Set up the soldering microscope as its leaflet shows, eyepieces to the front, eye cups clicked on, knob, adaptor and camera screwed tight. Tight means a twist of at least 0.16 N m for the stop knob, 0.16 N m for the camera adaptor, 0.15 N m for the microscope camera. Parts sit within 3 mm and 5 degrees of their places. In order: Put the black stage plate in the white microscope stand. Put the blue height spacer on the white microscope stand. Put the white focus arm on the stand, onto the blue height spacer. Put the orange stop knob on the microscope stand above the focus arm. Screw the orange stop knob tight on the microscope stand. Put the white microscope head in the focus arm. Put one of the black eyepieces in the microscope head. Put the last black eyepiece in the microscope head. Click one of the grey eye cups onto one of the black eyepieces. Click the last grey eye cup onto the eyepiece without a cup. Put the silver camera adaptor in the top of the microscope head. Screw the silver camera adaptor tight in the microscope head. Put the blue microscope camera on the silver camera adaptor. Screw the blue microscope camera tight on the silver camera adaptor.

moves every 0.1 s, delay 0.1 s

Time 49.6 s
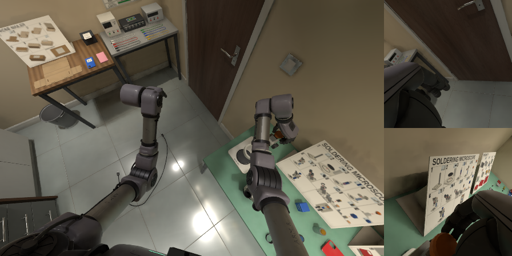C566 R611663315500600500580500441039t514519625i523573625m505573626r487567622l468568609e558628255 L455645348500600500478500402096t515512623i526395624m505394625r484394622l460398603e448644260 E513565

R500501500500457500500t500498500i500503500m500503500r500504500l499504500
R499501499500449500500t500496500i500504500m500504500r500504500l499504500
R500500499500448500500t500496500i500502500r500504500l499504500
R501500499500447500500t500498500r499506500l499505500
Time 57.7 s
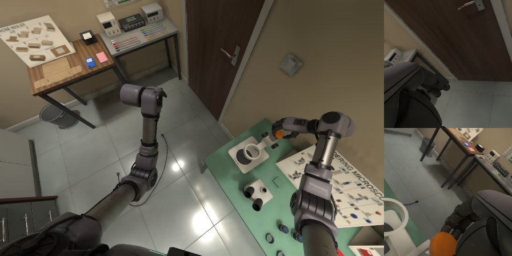C566 R611663315500600500417500555039t515519624i523573626m505573625r487571622l467571609e593627236 L455645348500600500478500402096t515512623i526395624m505394625r484394622l460398603e448644260 E513565

Rt503529491i499484496m500492498
R500500500500502500500t502522495i499487498m500495499
R500500501500511500500i499486497m500493499r500498500l500498500
R500501501500523500500t503519495i499487497
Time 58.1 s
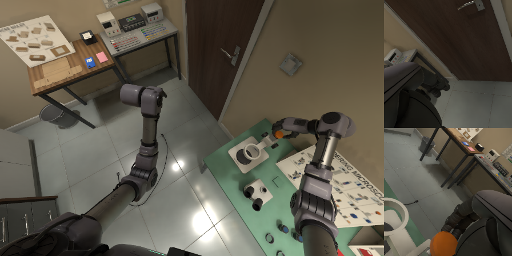C566 R611663315500600500419500558035t514523624i523573625m505573625r487568622l467569609e593628234 L455645348500600500478500402096t515512623i526395624m505394625r484394622l460398603e448644260 E513565

R500501500500537500500t503519495i499488497m500494498r500499500
R500501500500548500500t502518496i499489498m500495499
R499502500501552499500i499488498
R499501500501553499500t502516496
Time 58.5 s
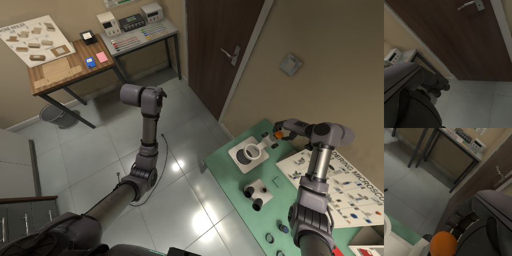C566 R611664315500600499464501593035t515523624i523573625m505572625r487567622l468567609e589638221 L455645348500600500478500402096t515512623i526395624m505394625r484394622l460398603e448644260 E513565

R500501500500554500500i499489498
R500502501500554500500t502514497i499490498m500496499
R500502500500553499500t502514497i499491498
R500501500499554499500t502514497m500497499
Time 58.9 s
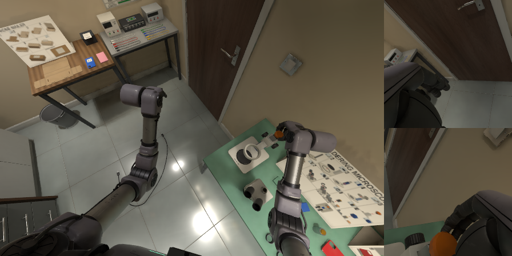C566 R611664315499600500542500591035t515522624i523572625m505572625r487567622l468567609e571646224 L455645348500600500478500402096t515512623i526395624m505394625r484394622l460398603e448644260 E513565

R500501500499553499500
R500501500499554499500
R500502500499553499500
R500502500499554499500t502516497m500496499
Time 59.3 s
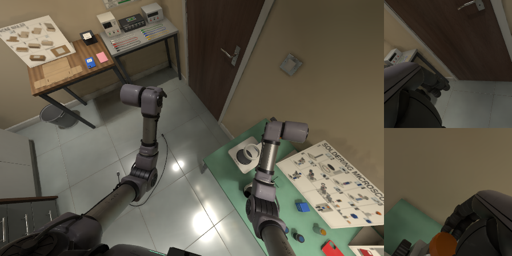C566 R611664315499600500594501534036t515521624i523572625m505572625r487567622l468567609e558643237 L455645348500600500478500402096t515512623i526395624m505394625r484394622l460398603e448644260 E513565

R500501500499555499500t502517496i499491498
R500501500499553500500t502518496
R500501500499546500500t503518496
R500501500499535500500i499490498
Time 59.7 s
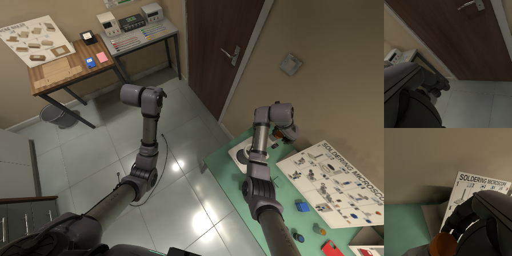C566 R611664315500600501591501458035t513522624i523572625m505572625r487567622l468567609e558631253 L455645348500600500478500402096t515512623i526395624m505394625r484394622l460398603e448644260 E513565

R499501499499520500500
hold
hold
hold
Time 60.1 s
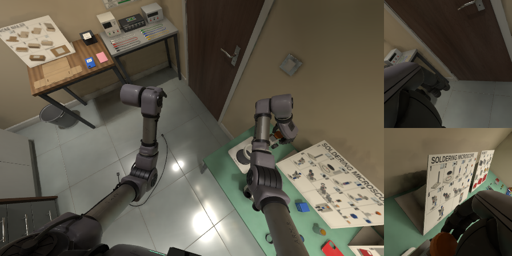C566 R611664315500600500578500437035t514522624i523572625m505572625r487567622l468567609e559626257 L455645348500600500478500402096t515512623i526395624m505394625r484394622l460398603e448644260 E513565

R500500499500499500500t502509498i500495499m500498499
R500500499500498500500t499500500i500499500m500499500
R500500499500496500500t500499500i500501500m500501500r500501500l500501500
R500500500500491500500
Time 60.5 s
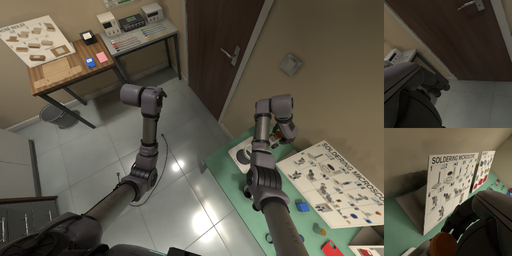C566 R611664315500600500579500439037t514520624i523573625m505572625r487567622l468567609e559627256 L455645348500600500478500402096t515512623i526395624m505394625r484394622l460398603e448644260 E513565

R500501500500475500500t499500500i500501500m500502500r500502500l500502500
R500501500500457500500t499500500i500501500m500502500r500502500l500502500
R500501499500449500500t500497500i500503500m500504500r500504500l499504500
R500500499500447500500t500497500m500503500
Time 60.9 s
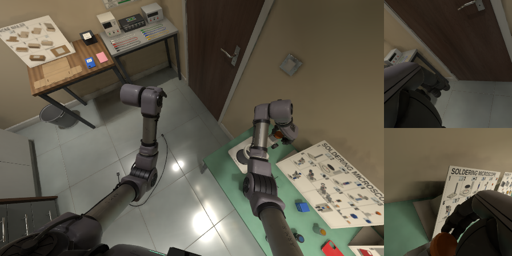C566 R610664315499600500598500481040t514519624i523574625m505574625r487569622l467569609e556638244 L455645348500600500478500402096t515512623i526395624m505394625r484394622l460398603e448644260 E513565

R500499500501448500500i500502500r500503500l499503500
R501499500501448500500t501499500i500501500r500505500l499505500
R501499500501448500500r499506500l499506500
R501499500501447500500
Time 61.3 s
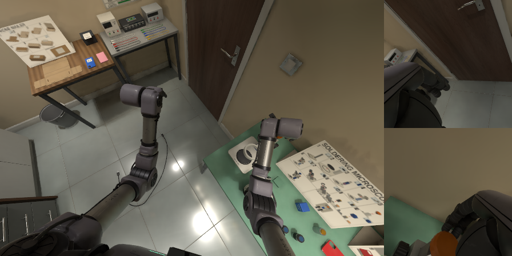C566 R611664315500600499583501555045t514517624i523577625m505577625r487574622l466575609e563646230 L455645348500600500478500402096t515512623i526395624m505394625r484394622l460398603e448644260 E513565

R500499500501447500500
R500499500501447501500
R501500500500448501500
R501499500500446501500
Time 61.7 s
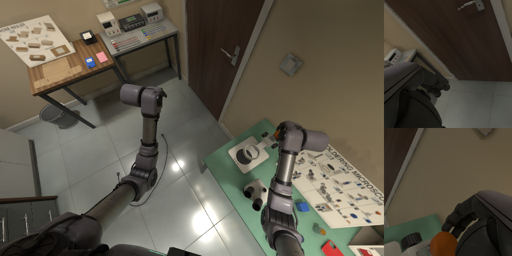C566 R610664315501600499519501598045t515517624i523577625m505577625r486578622l465578609e581643221 L455645348500600500478500402096t515512623i526395624m505394625r484394622l460398603e448644260 E513565

R501499500500447502500
R501499500500447502500
R501498500501447502500
R501498501501450501500
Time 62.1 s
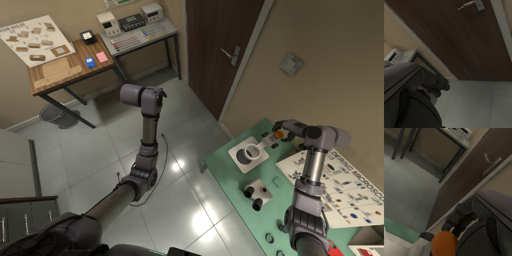C566 R611664314501600499443501582045t515517624i523577625m505577625r486578622l465578609e592632228 L455645348500600500478500402096t515512623i526395624m505394625r484394622l460398603e448644260 E513565

R500498501500470501500
R499498500499489501500
R500500499
hold
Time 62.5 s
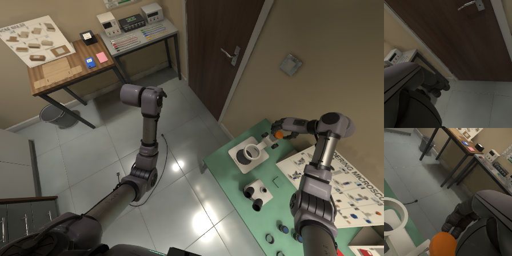C566 R611664314500600500417500555045t515517624i523577625m505577625r486578622l465578609e593627236 L455645348500600500478500402096t515512623i526395624m505394625r484394622l460398603e448644260 E513565

Rt500502500i500498500m500499500r500498500l500499500
Rt500505500i500495500m500495500r500495500l501495500
Rt500505500i500495500r500495500
Rt500504500i500496500m500495500r500495500l501495500
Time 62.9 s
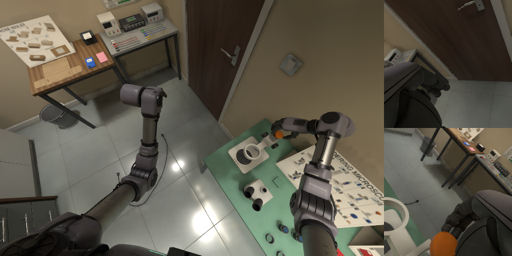C566 R611664315500600500417500555040t515519624i523574626m505574625r487575622l466575609e593627236 L455645348500600500478500402096t515512623i526395624m505394625r484394622l460398603e448644260 E513565

Rt500505500m500499500r500495500l501495500
Rt501518496i499490498m500497499r500496500
Rt503530491i499484496m500493498
Rt503530490i499483495
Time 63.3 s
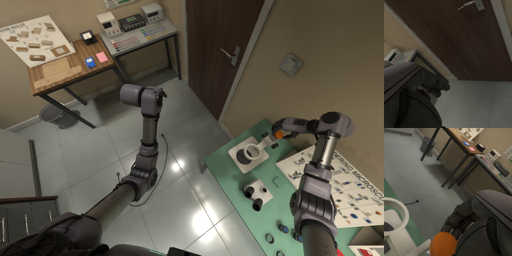C566 R611664315500600500417501555036t515522624i523573626m505573625r487569622l467570609e593627236 L455645348500600500478500402096t515512623i526395624m505394625r484394622l460398603e448644260 E513565

R500500501501502500500t503527492m500491498r500498500l500498500
R500500501500511500500t503524493i499484496r500497500l501497500
R500500501500523500500t503521494i499486497m500492498
R500501501500537500500t502518496i499488498m500494499l500499500
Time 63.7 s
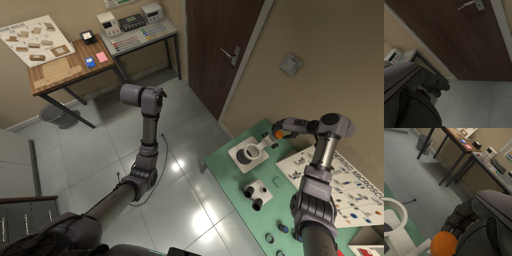C566 R611664315500600499424501565035t515523624i523572625m505572625r487567622l468567609e593630231 L455645348500600500478500402096t515512623i526395624m505394625r484394622l460398603e448644260 E513565

R500501501500548500500t502515497i499490498m500495499
R500501501501552500500t501513497i499491498
R500501500501553500500t501512498m500496499
R500501500500553499500t501511498i499493499m500497499
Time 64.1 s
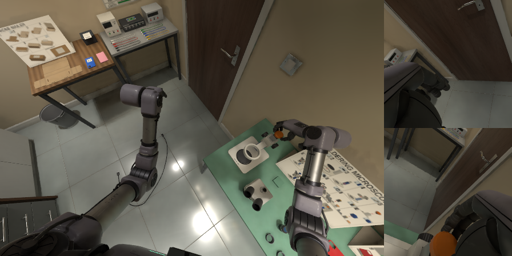C566 R611664315500600500484500599036t515522624i523572625m505572625r488566622l468567609e585641220 L455645348500600500478500402096t515512623i526395624m505394625r484394622l460398603e448644260 E513565

R500501501500553499500i499492499
R500501500500553499500t501513498
R500501500499553499500
R500501500499554499500
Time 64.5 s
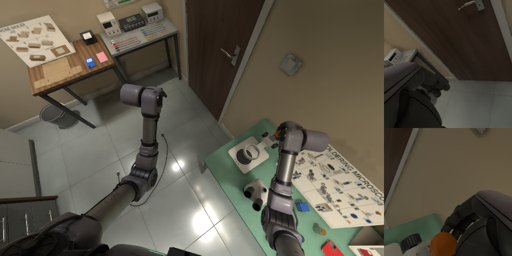C566 R611664315499600500559500581036t515521624i523572626m505572625r488566622l468567609e566646227 L455645348500600500478500402096t515512623i526395624m505394625r484394622l460398603e448644260 E513565

R500501500499553499500t501512497
R500501500499554499500t502511498i500493499
R500501500499554499500
R500501500499553499500t502512498
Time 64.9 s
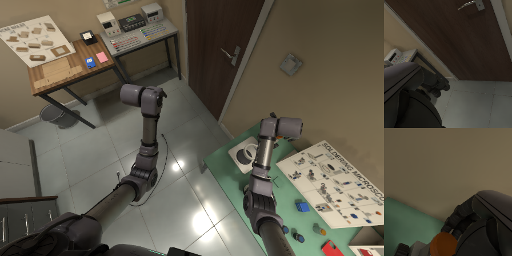C566 R611664315499600501599501514036t514521624i523572626m505572625r488566622l468567609e556640241 L455645348500600500478500402096t515512623i526395624m505394625r484394622l460398603e448644260 E513565

R500501500499551500500
R500501500499545500500
R499501500498536500500
R499500499498520500500
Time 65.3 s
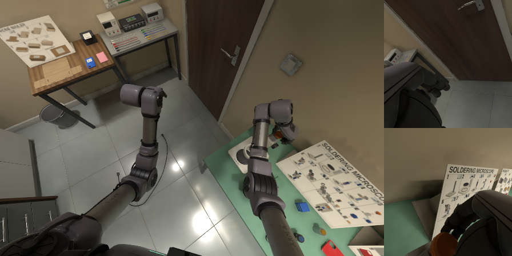C566 R611664315500600501584500446036t514521624i523572626m505572625r488566622l468567609e558628255 L455645348500600500478500402096t515512623i526395624m505394625r484394622l460398603e448644260 E513565

R499500499499508500500
hold
Rt503511498
Rt502508499i500495499m500498500
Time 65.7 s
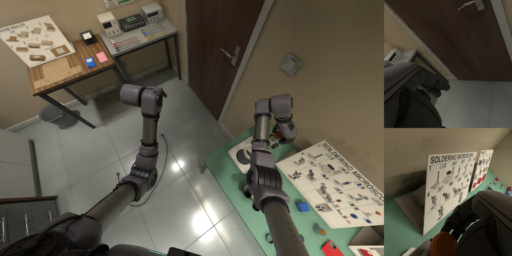C566 R611664315500600500577500436036t514521624i523572626m505572625r488566622l468567609e559626257 L455645348500600500478500402096t515512623i526395624m505394625r484394622l460398603e448644260 E513565

R500500500500499500500t500503500i500498500m500499500
R500500500500497500500t499500500i500501500m500501500
R500500500500495500500t500499500r500501500l500501500
R500500500500491500500t500499500i500501500m500501500r500502500l500502500
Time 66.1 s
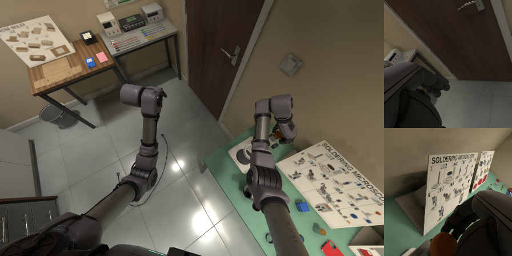C566 R611664315500600500579500439039t514520625i523574626m505573626r488566622l468567609e558627256 L455645348500600500478500402096t515512623i526395624m505394625r484394622l460398603e448644260 E513565

R500500500500475500500i500501500m500501500
R500500500500457500500t500497500i500503500m500503500r500504500l499504500
R499501499500449500500t500496500i500505500m500504500r499506500l499506500
R500500499500447500500t500497500i500503500r499509500l498509500
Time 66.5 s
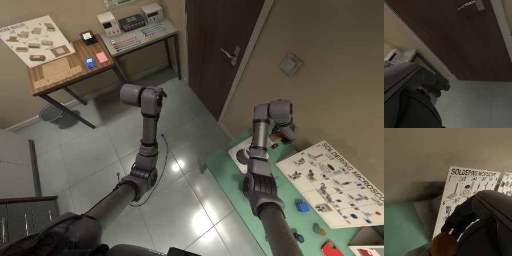C566 R610664315500600500598500480043t515518625i523576626m505576626r487569622l467570609e556638245 L455645348500600500478500402096t515512623i526395624m505394625r484394622l460398603e448644260 E513565

R501500499500447500500m500501500r499507500
R501500499501448500500
R501500500501448500500
R501500500500448500500i500499499
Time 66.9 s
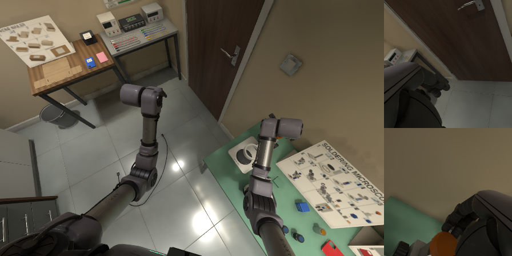C566 R610664315500600499583500556047t514516625i523578626m505578626r487577622l465578609e563646229 L455645348500600500478500402096t515512623i526395624m505394625r484394622l460398603e448644260 E513565

R500499500500447501500
R500499500501447501500
R501499500501447501500
R501500500500448502500
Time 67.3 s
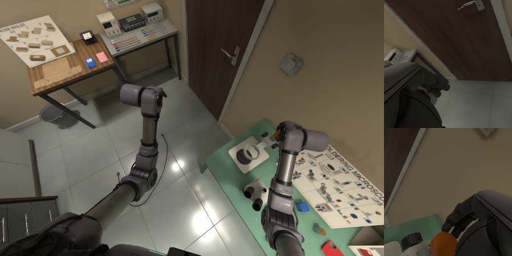C566 R611664315502600499519500598047t514516625i523577625m505578626r487577622l465578609e581643221 L455645348500600500478500402096t515512623i526395624m505394625r484394622l460398603e448644260 E513565

R501499500500447502500
R501499500500447502500
R501499500500447501500
R501498501500450501500
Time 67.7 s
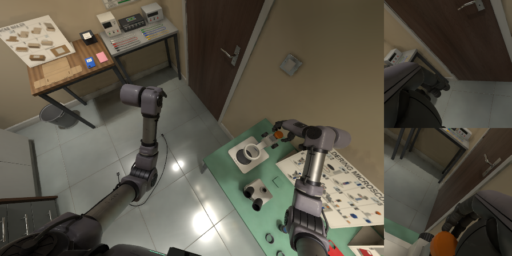C566 R611664315501600500443501582047t514516625i523577625m505578626r487577622l465578609e592632228 L455645348500600500478500402096t515512623i526395624m505394625r484394622l460398603e448644260 E513565

R500498501500470502500
R499499500499490502500
hold
hold
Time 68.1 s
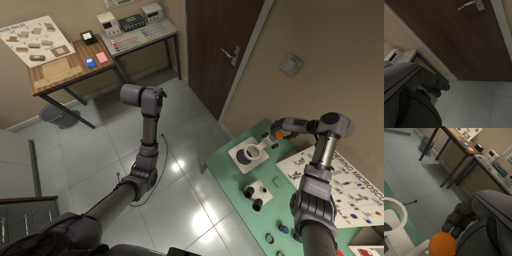C566 R610664315500600500417500555047t514516625i523577625m505578626r487577622l465578609e593627236 L455645348500600500478500402096t515512623i526395624m505394625r484394622l460398603e448644260 E513565

R501499500500500500500t501502500i500499500m500498500r500498500l500499500
Rt501506500i500496500m500494500r500495500l501496500
R500500500r500495500
Rt500505500i500496500m500495500r500495500l501496500
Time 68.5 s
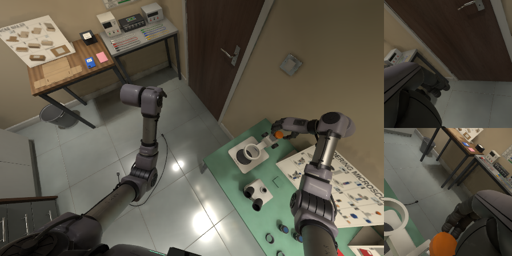C566 R611664315500600500417500555040t515519625i523575625m505574626r487574622l466576609e593627236 L455645348500600500478500402096t515512623i526395624m505394625r484394622l460398603e448644260 E513565

Rt500505499i500498500m500498499r500496500l501495500
Rt501519495i499492498m500495498r500496500l501495500
R500500500500502500500t502530491i499486497m500492497
R500500500500511500500t503530491i499486497
